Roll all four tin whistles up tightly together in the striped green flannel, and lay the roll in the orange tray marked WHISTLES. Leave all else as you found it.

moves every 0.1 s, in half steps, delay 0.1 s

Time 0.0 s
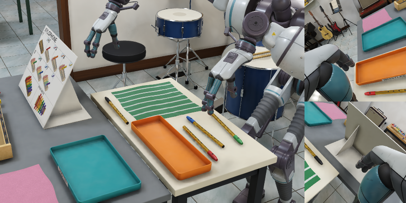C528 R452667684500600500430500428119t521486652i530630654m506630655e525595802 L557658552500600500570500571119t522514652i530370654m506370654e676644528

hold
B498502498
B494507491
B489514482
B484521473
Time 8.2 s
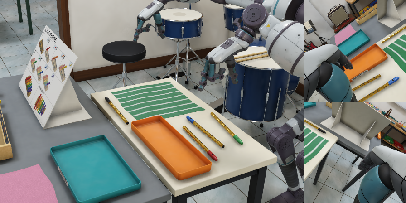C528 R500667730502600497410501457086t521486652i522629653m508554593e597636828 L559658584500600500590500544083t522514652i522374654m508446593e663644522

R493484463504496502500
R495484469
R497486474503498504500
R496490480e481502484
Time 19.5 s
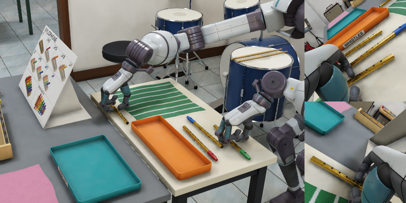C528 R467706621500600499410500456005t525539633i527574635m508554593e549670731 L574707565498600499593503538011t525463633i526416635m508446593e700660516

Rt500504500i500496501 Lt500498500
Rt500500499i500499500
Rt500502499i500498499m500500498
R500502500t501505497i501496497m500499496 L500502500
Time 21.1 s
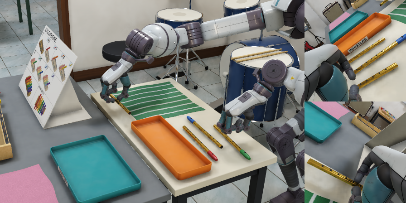C528 R467696621500600500410500456001t524541633i527571635m509554580e548665731 L574697565498600499593502538003t524459633i527425635m508446593e698656515

R501500498 Lt500497500i501505500
R503500499 L502498501t500497500
Lt500496500i500505500
Li500505500
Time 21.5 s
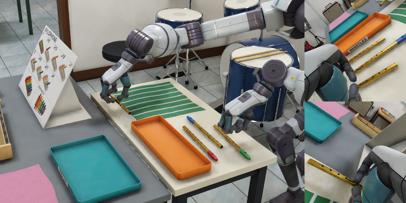C528 R468696621500600500410500456002t524541633i527571635m509556579e548665731 L574697565498600499593502538000t524456633i528430635m508446593e699656515

Lt500496500
Lt500496500
L498502499499500502500t500503500i499493500
L498504499497500505500t500508500i499490500
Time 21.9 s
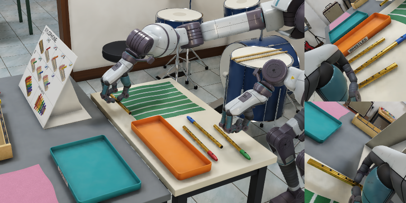C528 R468696621500600500410500456002t524541633i527571635m509556579e548665731 L574697565498600499593502538000t524452634i528434636m508446593e699656515

L498506499497500507500t500511500i498487500
L498508499496500509500t500513502i499488500
L496508498497500510500t500509500
L496506498497500510500
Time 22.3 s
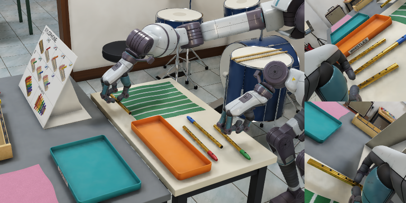C528 R468696621500600500410500456002t524541633i527571635m509556579e548665731 L573698565493600497592508537011t524464634i526419635m508446593e701657515

L497506496496500509500
L498506499496500509500
L498510499497500507500
L498516499
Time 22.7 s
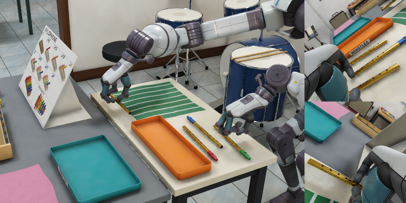C528 R468696621500600500410500456002t524541633i527571635m509556579e548665731 L572699564487599495592514537015t524467633i526417635m508446593e702658515

L500522500
L500526500
L500524500
L500522500
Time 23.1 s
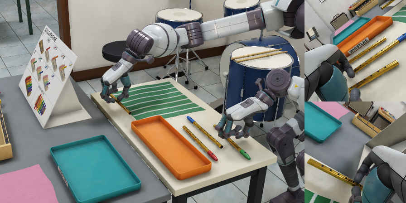C528 R468696621500600500410500456002t524541633i527571635m509556579e548665731 L572703564486599494592516537016t524467633i526417635m508446593e703660516

L500518500
hold
hold
hold
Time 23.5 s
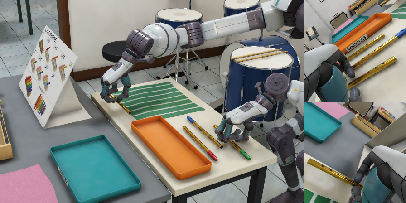C528 R468696621500600500410500456002t524541633i527571635m509556579e548665731 L572706564486599494592515537015t524467633i526417635m508446593e704661516

L500504496t500499501i500502500
Lt500495500i500505500
L501504494503500493500
L500506496507500486500i501505500e486488498
R498500499 L499506497508500484500i501505500
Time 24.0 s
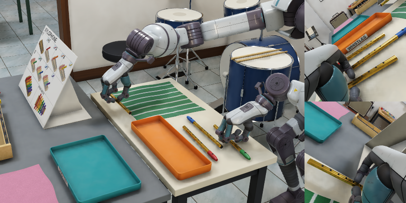C528 R468696621500600500410500456002t524541633i527571635m509556579e548665731 L573706564487599495592514537010t524463633i526421635m508446593e703661516

L500504500506500483500i501505500
L500502500503500488500t500499501i500505500
Lt500498500i500505500
Lt500496500i500504500
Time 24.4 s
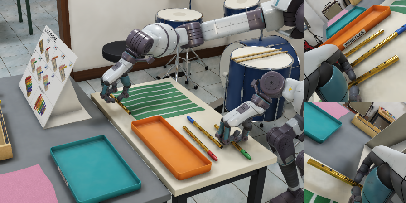C528 R468696621500600500410500456002t524541633i527571635m509556579e548665731 L573707563498600499593502538005t524462633i527427635m508446593e699659516

Lt500495500i500504501
Lt500499499i500501499
Lt501497498i501503498m500500497
Lt501494497i501506497m500501496
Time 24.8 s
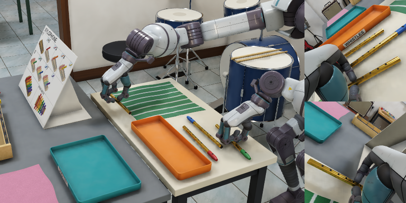C528 R468696621500600500410500456002t524541633i527571635m509556579e548665731 L573707563498600499593502538002t524460634i527429635m508446593e699659516

hold
L500490500t501493498i501506498m500500496
L500480500i501506498m500500496
L500468500m500500496
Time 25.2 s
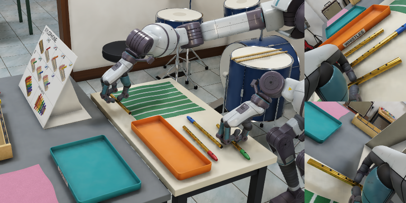C528 R468696621500600500410500456002t524541633i527571635m509556579e548665731 L573707564498600499593502538001t524459633i527430635m509446589e699659516

L500464500i501507497m500500496
L500462500
L499466502t501493497m500500496
L499478502
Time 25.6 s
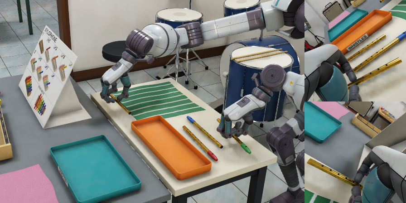C528 R468696621500600500410500456002t524541633i527571635m509556579e548665731 L573699563498600499593502538001t524459633i527430635m509446583e698657515

L500490500m500499497
hold
hold
R513500511 L484500506m500499498
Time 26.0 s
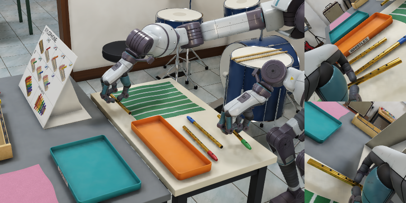C528 R468696621500600500410500456002t524541633i527571635m509556579e548665731 L573697564498600499593502538001t524459633i527430635m509445580e698656515

R528500525 L465500512498498504500e464504505
R547500540 L442498523497496507500
R560500551500502500500 L424496528496494509500
R559510548 L413494534495494511500
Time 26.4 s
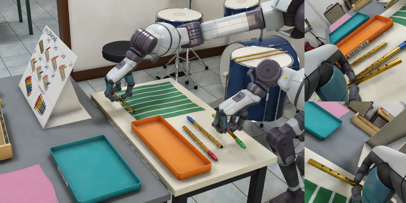C528 R473696625499600500410499456002t524541633i527571635m509556579e549667738 L567697566496600498592504539002t524459633i527430635m509444578e692657516

R545520540e512512554 L407494533494492513500
R524532520e508510530 L403496536494492513500e405518532
R505536507 L403496536494492513500e406514535
R498536499 L403496536492494512500e408512538
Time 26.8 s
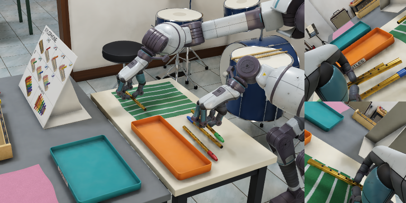C528 R482700633499600500410499457002t524541633i527571635m509556579e551670749 L545695573488599494589513543002t524459633i527430635m509444578e668663524

R498530499501500498500 L404496534494494513500
L408496534494494513500
R500504500 L419496530494494513500
L438498523496496509500
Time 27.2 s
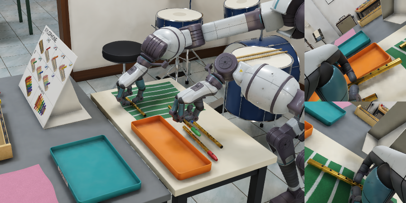C528 R482706633500600500410500457002t524541633i527571635m509556579e552672749 L528695579482598490586520546002t524459633i527430635m509444578e655665530

L457498515497496507500
L477498507e481498511
L492498503
hold
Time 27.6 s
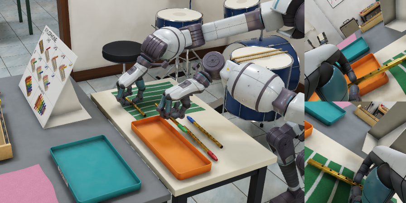C528 R482705633500600500410500457002t524541633i527571635m509556579e552672749 L518694583478597487584525548002t524459633i527430635m509444578e646666535

hold
Rt501505498i501496498
R500498500t500502499i500498499
R500496500t500499500i500501500 L500500500
